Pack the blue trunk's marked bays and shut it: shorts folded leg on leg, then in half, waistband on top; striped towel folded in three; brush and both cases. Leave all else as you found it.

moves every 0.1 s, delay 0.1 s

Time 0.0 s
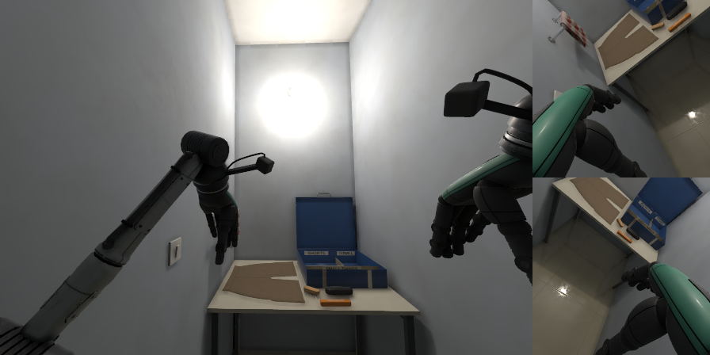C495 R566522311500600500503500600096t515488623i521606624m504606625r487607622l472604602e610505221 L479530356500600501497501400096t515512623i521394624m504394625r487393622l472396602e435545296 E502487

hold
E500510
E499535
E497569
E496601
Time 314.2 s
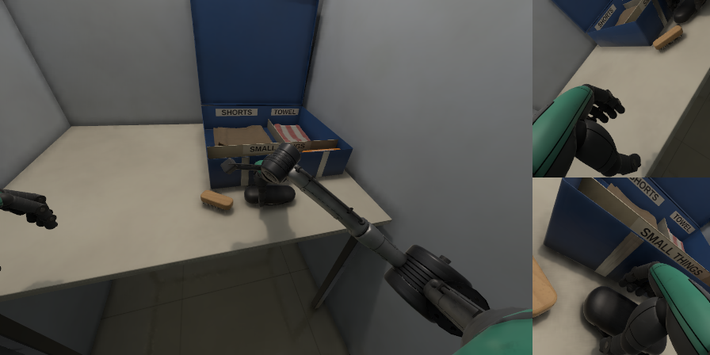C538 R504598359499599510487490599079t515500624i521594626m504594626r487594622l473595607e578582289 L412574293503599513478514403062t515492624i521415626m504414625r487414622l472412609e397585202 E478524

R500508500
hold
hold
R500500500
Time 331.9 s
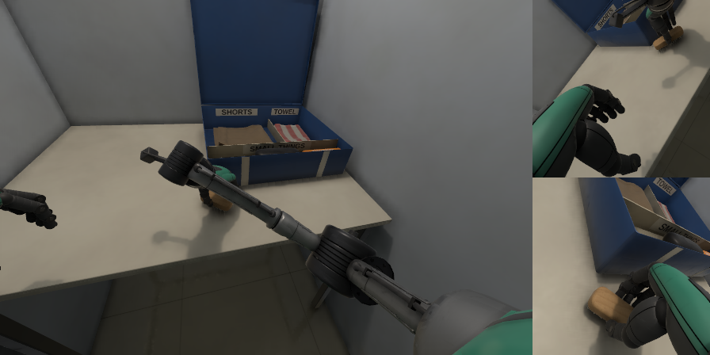C538 R473599350502600505534495594031t516523624i520569625m504569625r487568621l473565609e540578296 L412574293503599513478514403062t515492624i521415626m504414625r487414622l472412609e397585202 E478524

R503485501501497500500t499519495
R503486500501497499500
R502486500501497499500
R502485501501496499500
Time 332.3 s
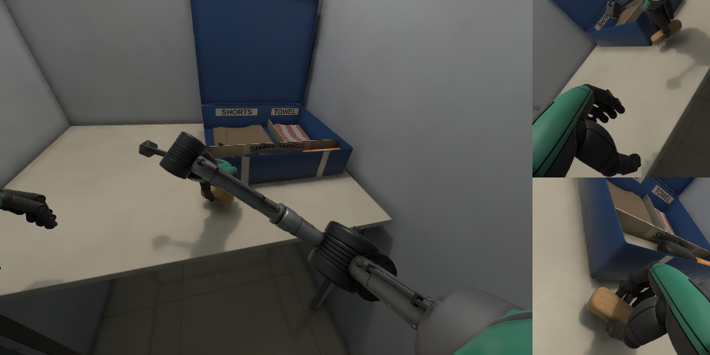C538 R474594350502600507529493595031t515523624i520569625m504569625r487568622l473565609e541577297 L412574293503599513478514403062t515492624i521415626m504414625r487414622l472412609e397585202 E478524

R502485501501496500500
R502486501501497500500
R502492500501498500500
R501496500
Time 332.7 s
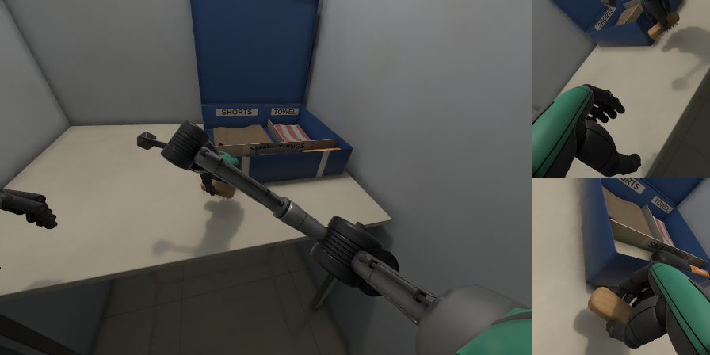C538 R474588351502600508525492597031t515523624i520569625m504569625r487568622l473565609e542575298 L412574293503599513478514403062t515492624i521415626m504414625r487414622l472412609e397585202 E478524

hold
hold
R502490501500497500500e503493504
R503480503500495500500e506490507
R504475504500493500500
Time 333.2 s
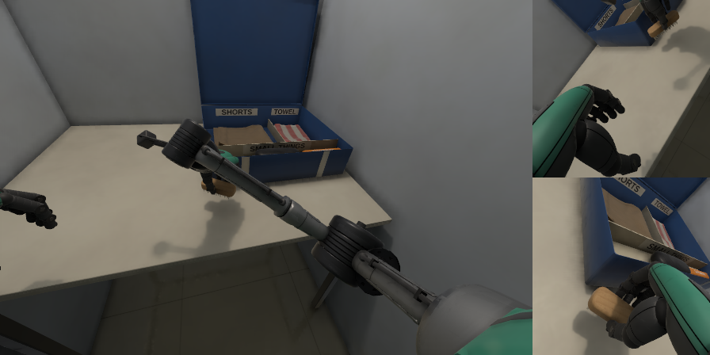C538 R475587351502600508523491597031t515523624i520569625m504569625r487568622l473565609e543574299 L412574293503599513478513403062t515492624i521415626m504414625r487414622l472412609e397585202 E478524

R505477503500493500500
R504475504500493500500t499519495r501498500
R504475504500493500500
R504475504500492500500
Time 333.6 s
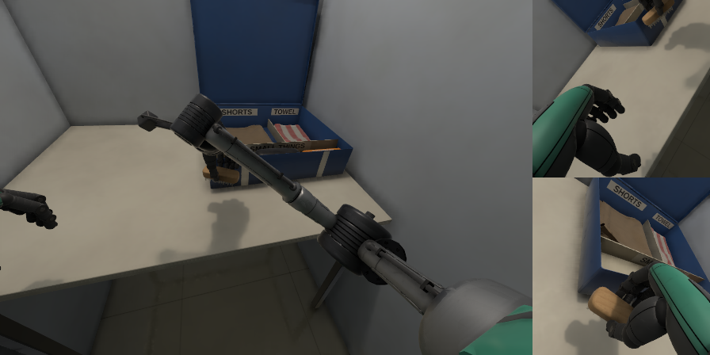C538 R476577353501600509513491599031t515523624i520569625m504569625r487569622l473565609e545570302 L412574293503599513478513403062t515492624i521415626m504414625r487414622l472412609e397585202 E478524

R505477505500492500500
R505484512499492500500
R504491520499492501500
R503496524498491502500
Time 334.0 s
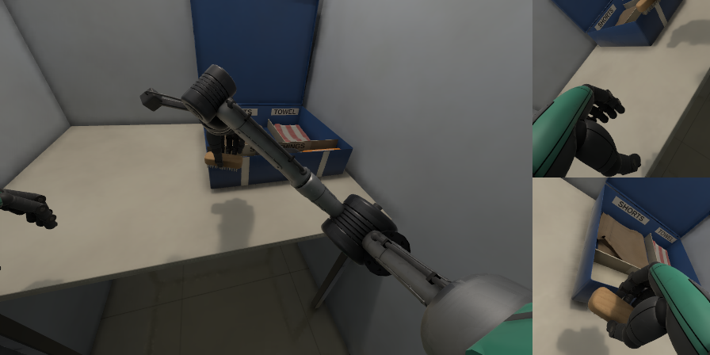C538 R478568356500600508502492600031t515523624i520569625m504569626r488569622l473565609e547566304 L412574293503599513478514403062t515492624i521415626m504414625r487414622l472412609e397585202 E478524

R503497525498491502500
R504497525498491501500
R504496525499491501500
R504496525499491501500
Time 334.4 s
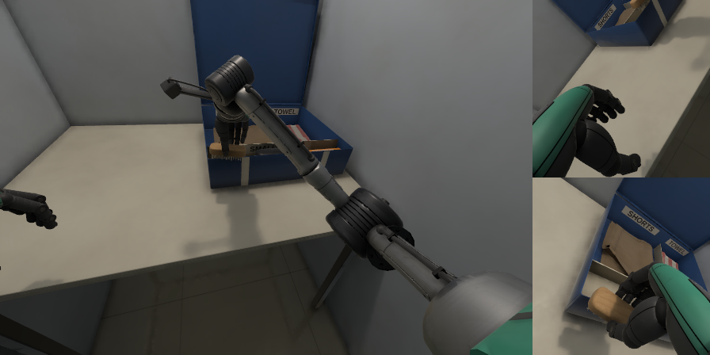C538 R479566366498600505489495599031t514523624i520569625m504569626r488569622l473565609e548563306 L412574293503599513478514403062t515492624i521415626m504414625r487414622l472412609e397585202 E478524

R504497524499492502500
R502504521498493502500
R500510519498494502500
R499514518499495502500
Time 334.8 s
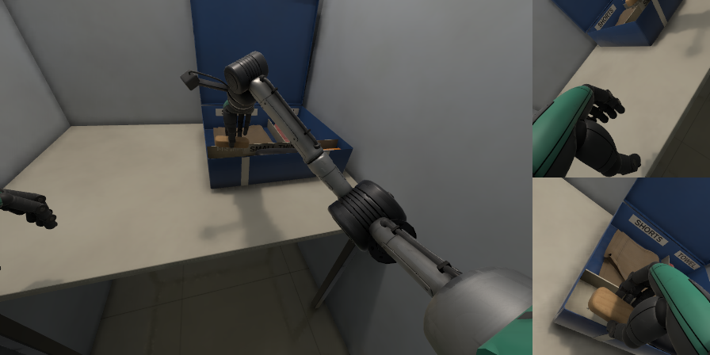C538 R480566376495600502477497597031t514523624i520569625m504569626r488569622l473565609e548560307 L412574293503599513478514403062t515492624i521415626m504414625r487414622l472412609e397585202 E478524

R500514517499496502500
R500509510
R500502503500499501500
hold
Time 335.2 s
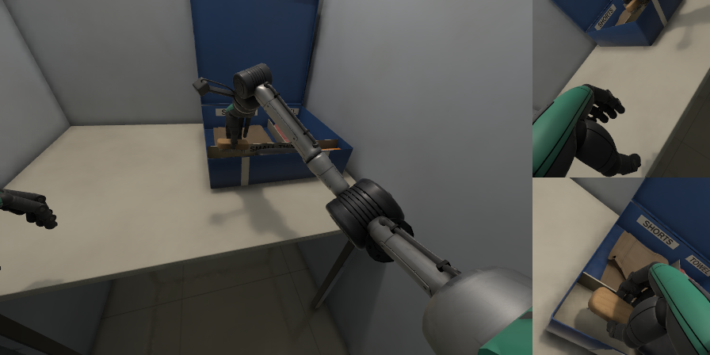C538 R480572382493600499472499596031t514523624i520569625m504569626r488569622l473565609e547560307 L412574293503599513478513403062t515492624i521415626m504414625r487414622l472412609e397585202 E478524

hold
R501506500
R500513500e505504499
R500517500
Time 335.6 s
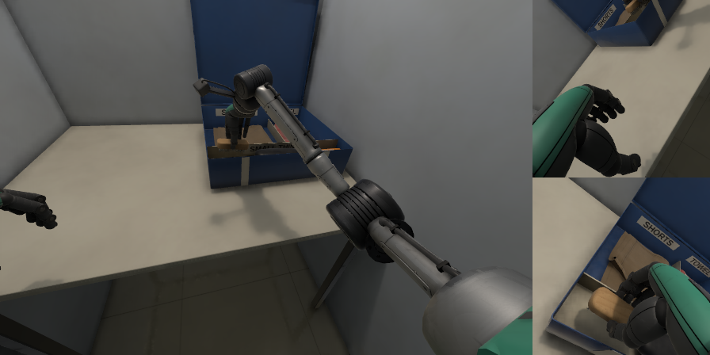C538 R480572382493600499471499596031t514523624i520569625m504569626r488569622l473565609e548560307 L412574293503599513478514403062t515492624i521415626m504414625r487414622l472412609e397585202 E478524

R500515500
R500511500
R500507500
R500504500
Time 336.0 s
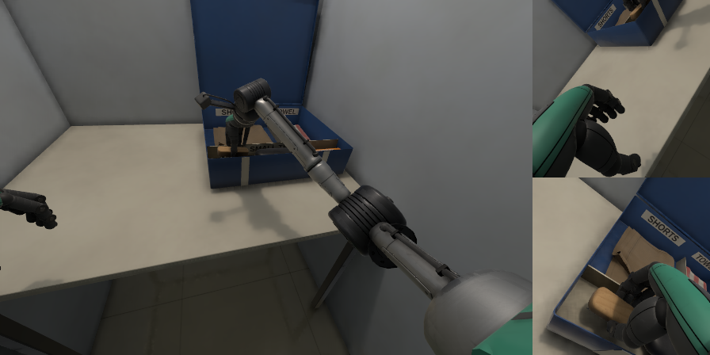C538 R480579382493600499471499596031t514523624i520569625m504569626r488569622l473565609e549563306 L412574293503599513478513403062t515492624i521415626m504414625r487414622l472412609e397585202 E478524

R500504499i501489498r500496499
R500504499
R500504499
R500504500
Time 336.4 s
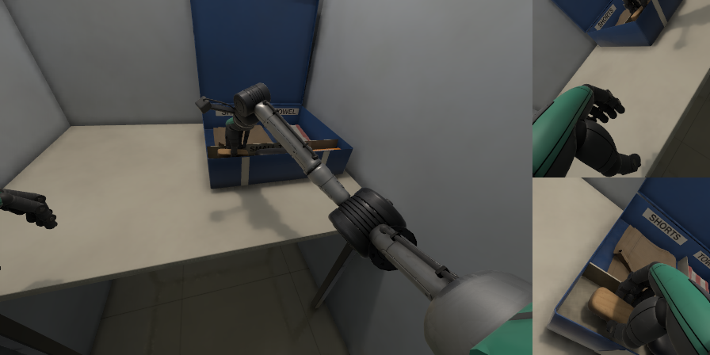C538 R480581382493600499471499596031t514523624i522569626m504569626r487569622l473565609e549564306 L412574293503599513478514403062t515492624i521415626m504414625r487414622l472412609e397585202 E478524

R500504500
Rt501518495
hold
hold
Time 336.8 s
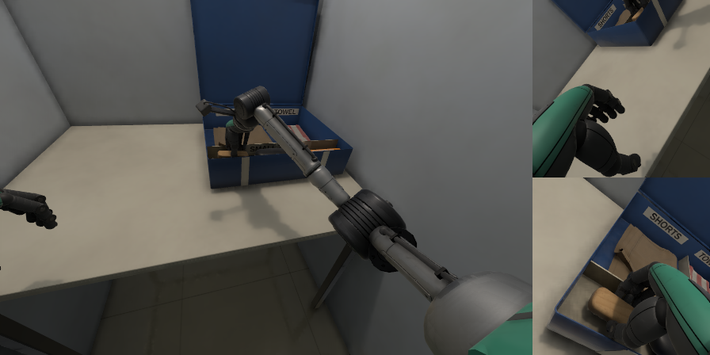C538 R480582383493600499471498596031t515523624i522569626m504569626r487569622l473565609e550564305 L412574293503599513478514403062t515492624i521415626m504414625r487414622l472412609e397585202 E478524

R500501499t500509498i499495499m500497499r500498499
Rt499500500i500499500m500501500r500500501
R500500499t500499500i500501500r500501500l500501500
Rt500498500i501501500m500502500r500502500l500502500
R500499498t500497500i500502500m500503500r500503499l500503500
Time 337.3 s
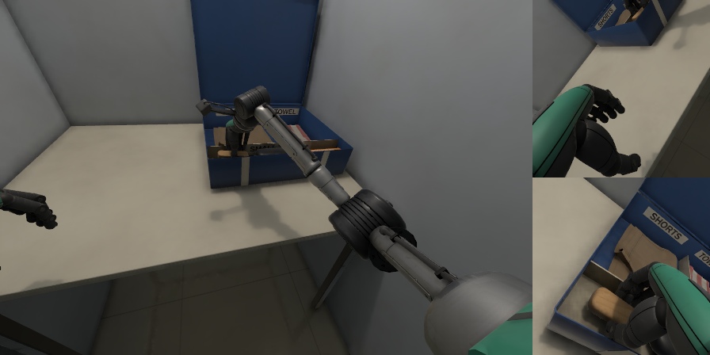C538 R480582382493600499471499596032t515523624i521570626m504569626r487570622l473565609e550564305 L412574293503599513478513403062t515492624i521415626m504414625r487414622l472412609e397585202 E478524

R500498498t500496500i500502500m500504500r500503500l500504500
R500498499t500493500i500505500m500507500r500505500l500509500
Ri500503500r500503500l500509500
Rt500492500i499501499m500508500
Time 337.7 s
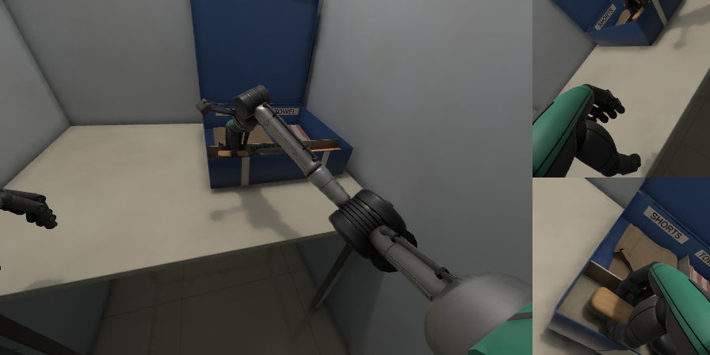C538 R480582382493600499471499596034t515523624i522574626m504570625r487574622l473571609e550564305 L412574293503599513478513403062t515492624i521415626m504414625r487414622l472412609e397585202 E478524

Rt500491500m500509500
Rt500490500m500509501
R500499499t500490500m500509501
R501495499t500491500m500507501
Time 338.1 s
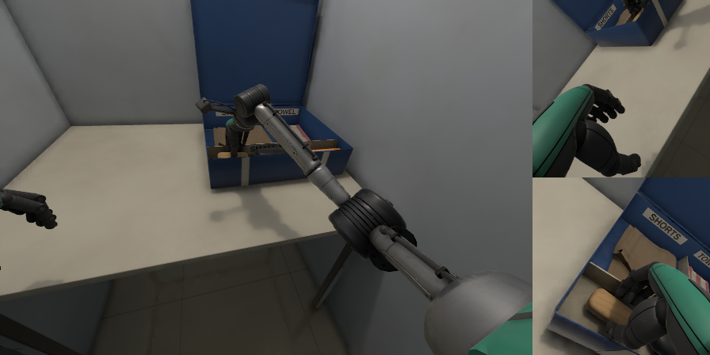C538 R480581382492600499471498596038t515521624i521575625m504573624r487575622l473577609e549564306 L412574293503599513478514403062t515492624i521415626m504414625r487414622l472412609e397585202 E478524

R501492500t500491500
R501488499t500495500
R501487499t500503500i500499500m500499500
R501486499t501511499i500496499m500497499
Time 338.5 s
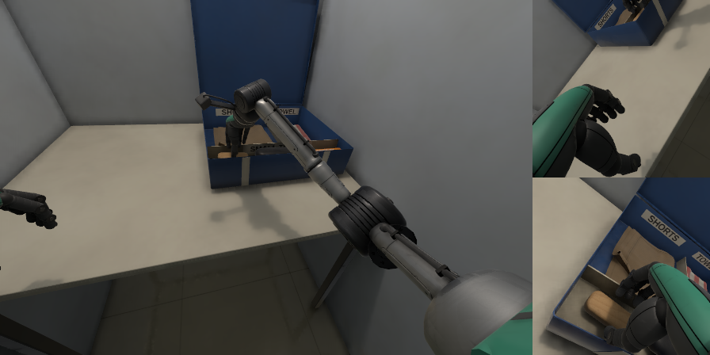C538 R480578382493600499471499596048t515515624i521575625m504580625r487575622l473577609e549563306 L412574293503599513478513403062t515492624i521415626m504414625r487414622l472412609e397585202 E478524

R501487500t501518498i500493499m500495499
R501488500t501518497i500492499m500495499
R502487501501500500500t499494501i500504501m500498501
R506484501504500500500m500499501
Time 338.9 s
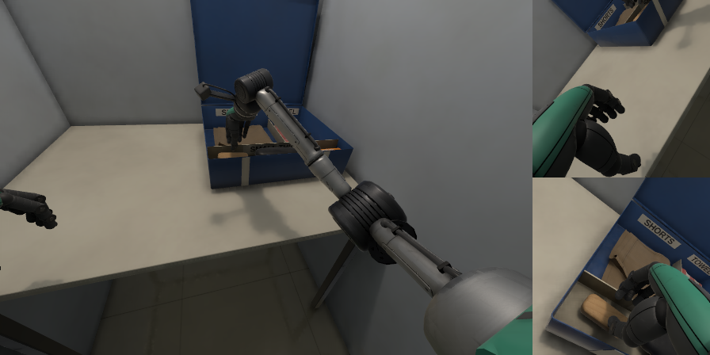C538 R481573382493600499471499596025t516531622i521568624m504575624r487575622l473577609e549560307 L412574293503599513478514403062t515492624i521415626m504414625r487414622l472412609e397585202 E478524

R509482502506499500500
R510482502506499500500
R510482502506500500500
R510482502506500500500
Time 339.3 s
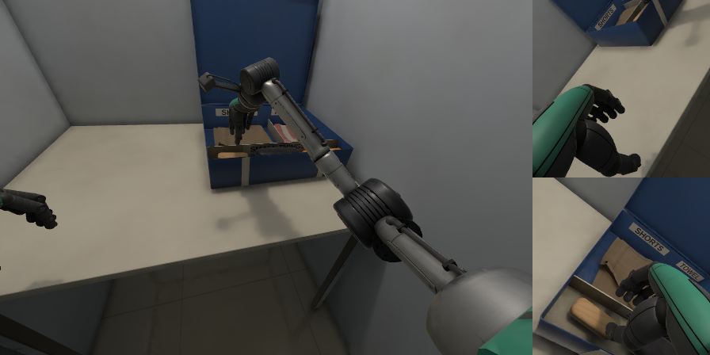C538 R484566383492600506470492595040t515520624i521574625m504575625r487575622l473577609e551559307 L412574293503599513478514403062t515492624i521415626m504414625r487414622l472412609e397585202 E478524

R508485501504500500500
R504492501502500500500
R501498500
hold
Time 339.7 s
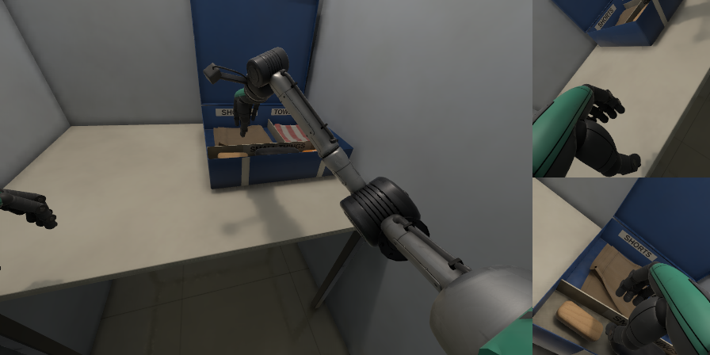C538 R487560384492599512471486595040t515519624i521574625m504574625r487575622l473577609e554559308 L412574293503599513478514403062t515492624i521415626m504414625r487414622l472412609e397585202 E478524

hold
E501493
E504471
E508439
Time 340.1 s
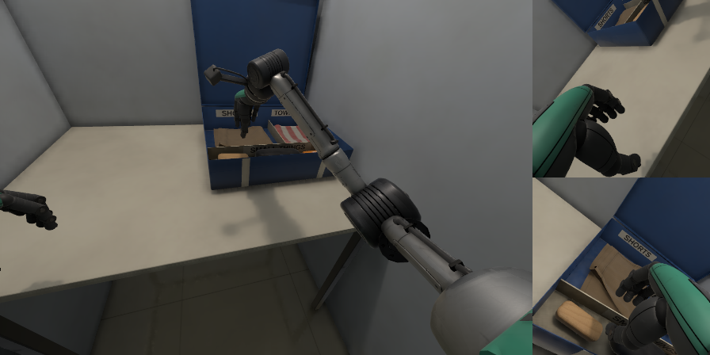C537 R487561384493599512471486595040t515519624i521574625m504574625r487575622l473577609e554559307 L412574293503599513478514403062t515492624i521415626m504414625r487414622l472412609e397585202 E478523

E512411
E514400
E512412
E508442
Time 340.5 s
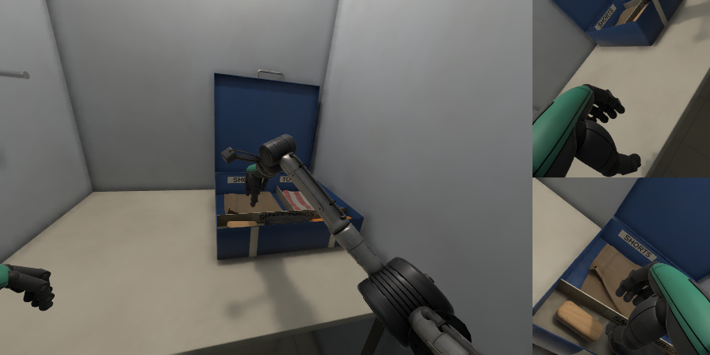C518 R495569382493599512475486596040t515519624i521574625m504574625r487575622l473577609e558567303 L416582295503599513474514404062t515492624i521415626m504414625r487414622l472412609e397593204 E481504

hold
hold
hold
hold
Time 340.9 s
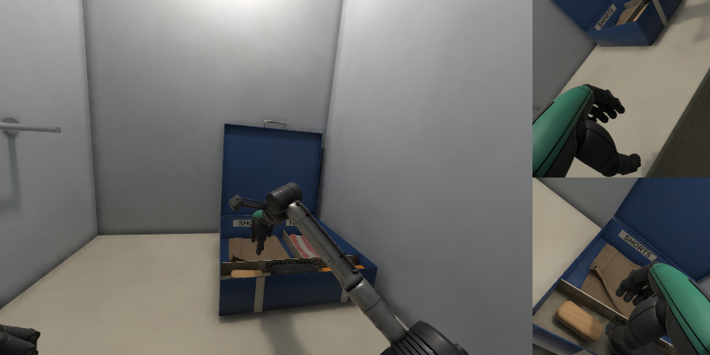C509 R498573383493599513477486596040t515519624i521574625m504574625r487575622l473577609e560571302 L418586296503599513472514405062t515492624i521415626m504414625r487414622l472412609e397597206 E482495

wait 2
R500499499
R500497499 L500500500
R500494500e499496498 L500501500e502497497
R500492500e497493497 Le504495494
R500489499e497490495 Le505492492
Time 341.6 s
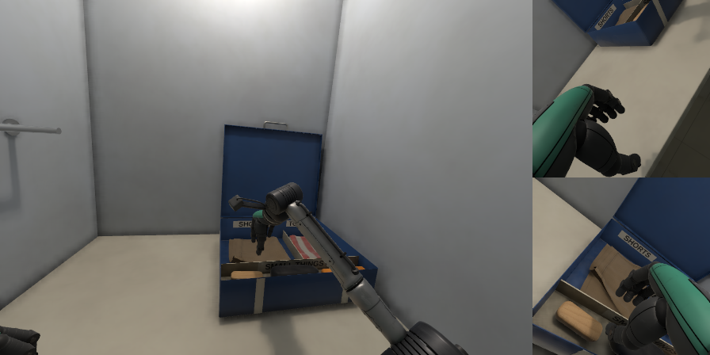C509 R498572383493599513477486596040t515519624i521574625m504574625r487575622l473577609e560571302 L418587297503599513472513405062t515492624i521415626m504414625r487414622l472412609e397597206 E482495

R501488499e496489495 Le505491491
R501485500501500500500e496486494 Le506489489
R500484500e496483493 Le507487488
R500482499e496480493 Le508485488
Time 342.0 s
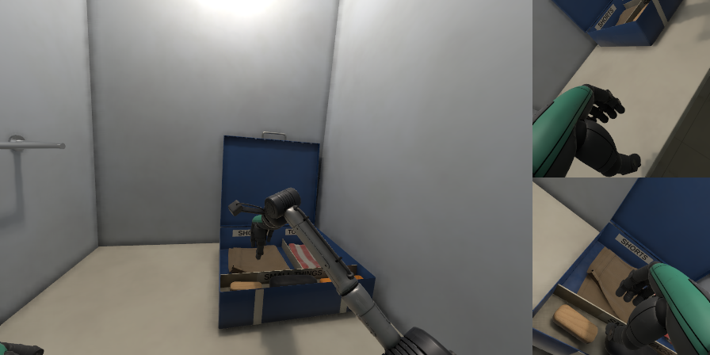C508 R497573386493599513477486596040t515519624i521574625m504574625r487575622l473577609e557572303 L417593300503599513472513405062t515492624i521415626m504414625r487414622l472412609e398600206 E482495

R500481499e496478493 Le509484487
R500480500e496476493 Le509483487
R500479500e496475493 Le509482487
R500479500e496475493 Le509482488
